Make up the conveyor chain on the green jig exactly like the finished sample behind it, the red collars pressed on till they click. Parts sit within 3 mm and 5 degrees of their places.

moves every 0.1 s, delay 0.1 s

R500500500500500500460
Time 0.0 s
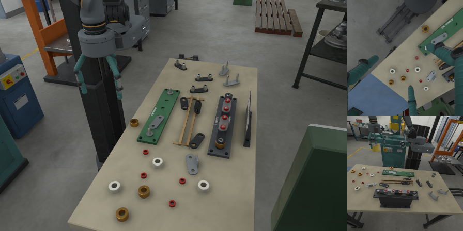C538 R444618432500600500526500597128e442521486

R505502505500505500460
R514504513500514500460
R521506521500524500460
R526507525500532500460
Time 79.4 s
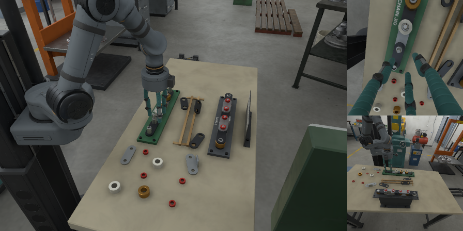C538 R484662451500600501571499570053e451546425

R501505436
R501512437
R501519442
R501521455
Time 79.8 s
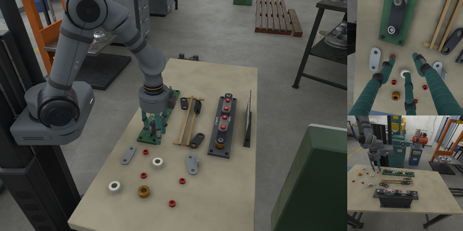C538 R484665423500600501571499570053e449545409

R501517470
R501510486
R500503496
R500500500499500500500
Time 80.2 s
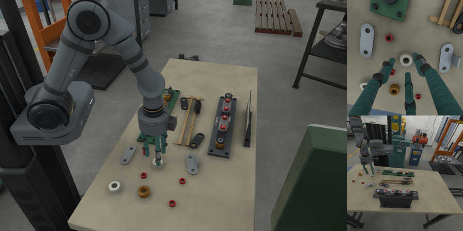C538 R485672408500600501571499570053e453549403

hold
R501502501
R501509501
R501516500
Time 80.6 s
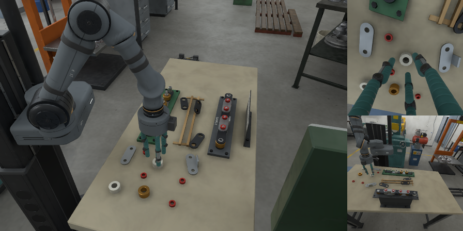C538 R485672408500600500571500570053e453549403

R502519500
R502517500e510512501
R501510500
hold
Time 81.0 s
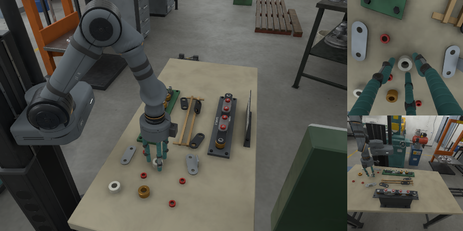C538 R485680408499600500571500570053e459554404

hold
R500500501499500500480
hold
R500500500500500500500
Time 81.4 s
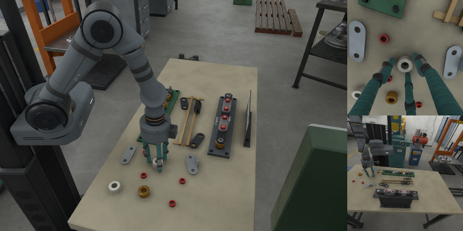C538 R485681408500600499571501570052e459554404

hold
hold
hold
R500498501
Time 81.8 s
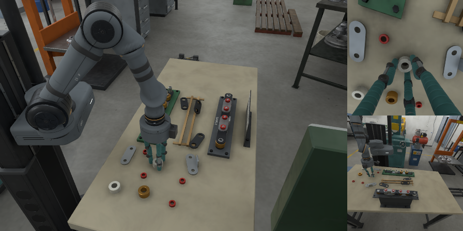C538 R485681408500600500572500570036e459554404

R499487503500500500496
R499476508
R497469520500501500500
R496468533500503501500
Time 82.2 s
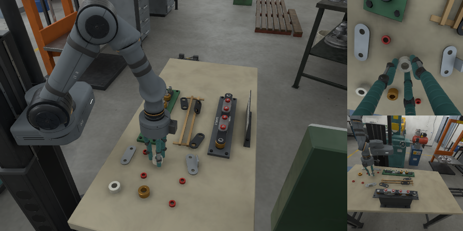C538 R485673411500600500572500570037e452549405

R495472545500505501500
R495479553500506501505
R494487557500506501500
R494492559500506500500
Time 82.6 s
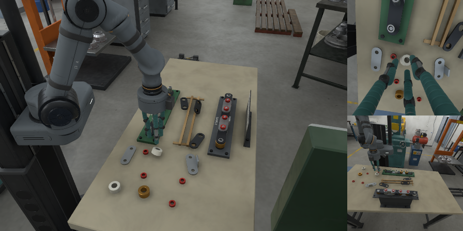C538 R483662431500600499577501564032e448544416

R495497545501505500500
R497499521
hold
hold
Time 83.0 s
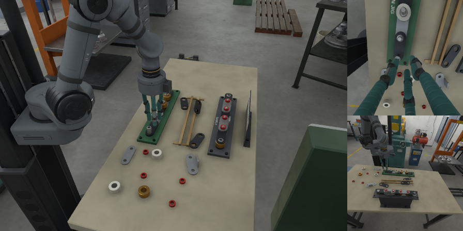C538 R481661447500600499580501560032e448544422

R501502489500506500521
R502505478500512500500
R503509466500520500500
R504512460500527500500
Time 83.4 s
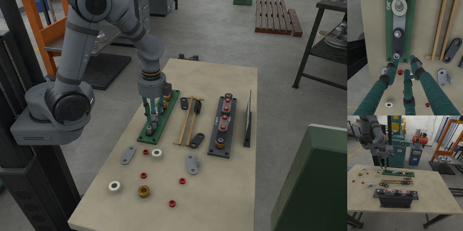C538 R481662442500600499585500552036e448544420

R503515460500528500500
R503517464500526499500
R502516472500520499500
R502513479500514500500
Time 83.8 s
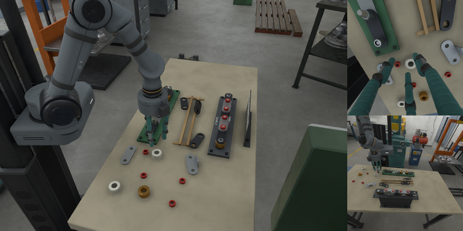C538 R483669423500600500599500510053e452547411

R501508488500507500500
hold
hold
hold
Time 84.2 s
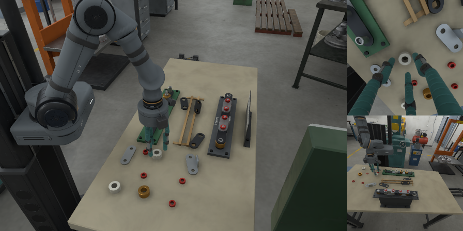C538 R483672419500600501600500501053e453548409

R501509501
R502518502
R501520502
R501516501
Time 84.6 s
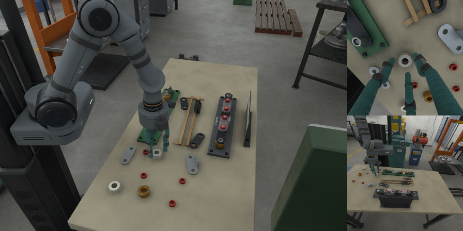C538 R484676419500600500600500501053e457550411

R500509500
hold
hold
R500500500
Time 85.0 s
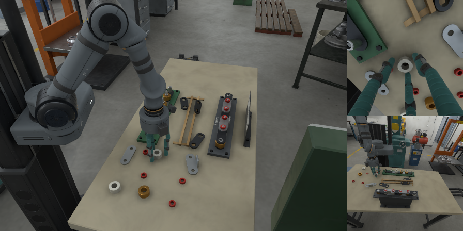C538 R484680420500600500600500501053e460553412

R500500500500500500479
hold
hold
hold
hold
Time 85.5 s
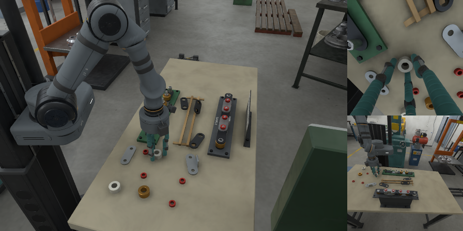C538 R484680420500600500600500501040e460553412

hold
R500498500
R500487503
R499475508
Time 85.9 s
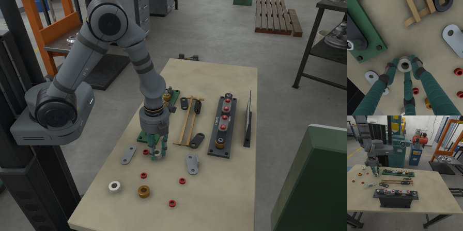C538 R484680420500600500600500501036e460553412

R497468521499502500500
R496467534499504500500
R495471546500506501500
R494478554500507501500
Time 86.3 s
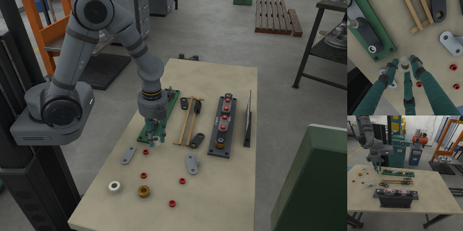C538 R483667428501600500600499498036e451546414

R493487558500508501500
R493494559501508500500
R495500550501505500500
R496502535501503500500
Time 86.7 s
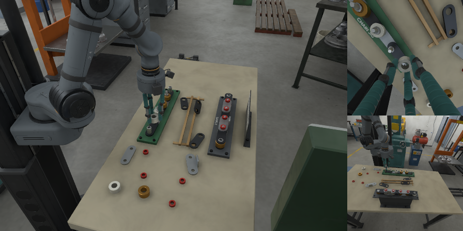C538 R480661453500600499599500486036e449544427

R498502518
hold
hold
hold
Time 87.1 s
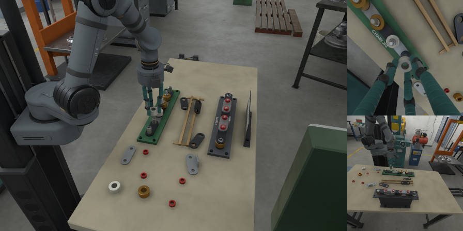C538 R479661463500600500599500484036e450545433

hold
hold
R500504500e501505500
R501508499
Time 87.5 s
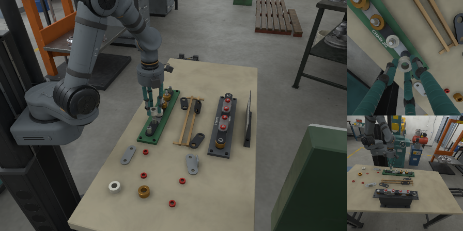C538 R479662462500600500599500484036e450546433

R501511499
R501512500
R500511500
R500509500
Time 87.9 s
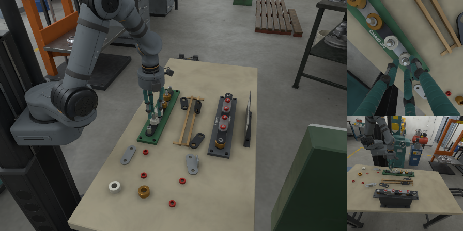C538 R479666462500600500599500484032e452548434

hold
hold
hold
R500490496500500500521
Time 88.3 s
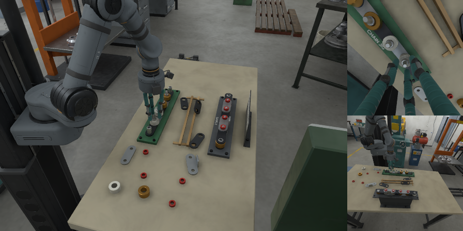C538 R479668462500600500599500484032e453549435

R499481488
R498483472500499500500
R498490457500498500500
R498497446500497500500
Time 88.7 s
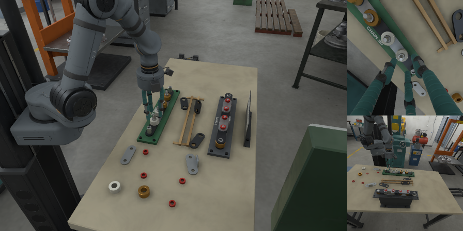C538 R479662456501600500599499485048e449545428

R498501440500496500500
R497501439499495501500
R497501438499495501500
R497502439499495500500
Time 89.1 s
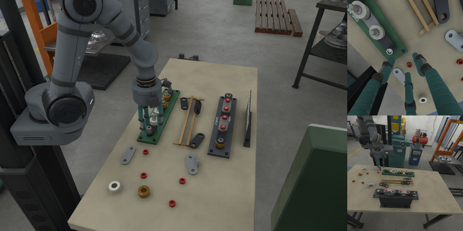C538 R478662431500600501600500490053e444543413

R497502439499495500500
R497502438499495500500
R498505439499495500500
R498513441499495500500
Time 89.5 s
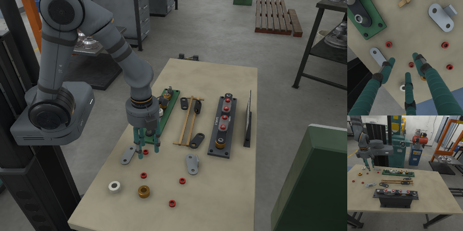C538 R476663404500600501600500498053e440543399

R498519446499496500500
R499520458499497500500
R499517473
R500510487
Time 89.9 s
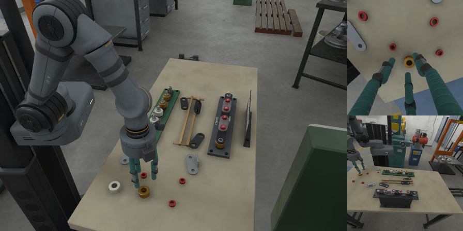C538 R475671379499600501600501504053e444548385

hold
hold
hold
R501508501
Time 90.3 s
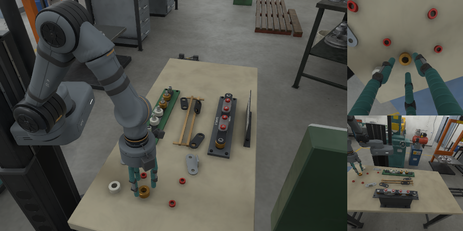C538 R475672377500600500600500504053e445548384

R501517501e509511497
R501520501e512511497
R500516500500500499500e511511497
R501509501
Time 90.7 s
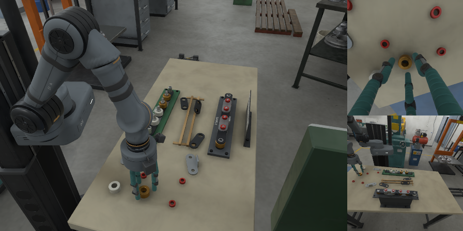C538 R475678377499600500600501505053e449552384

hold
R500500500
hold
hold
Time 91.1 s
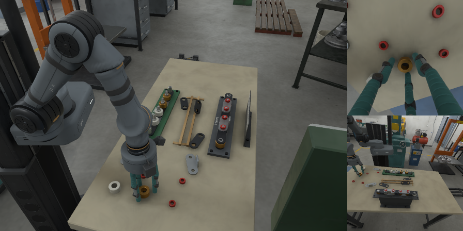C538 R475680378500600500600500504053e450553383

hold
R500500499
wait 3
R500500500500500500479
hold
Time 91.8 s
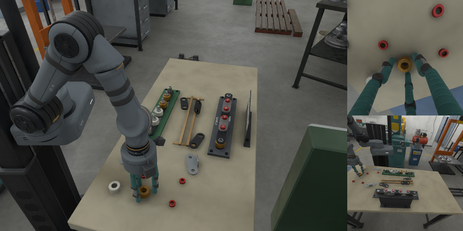C538 R475680377500600500600500504053e450553383

hold
hold
hold
hold
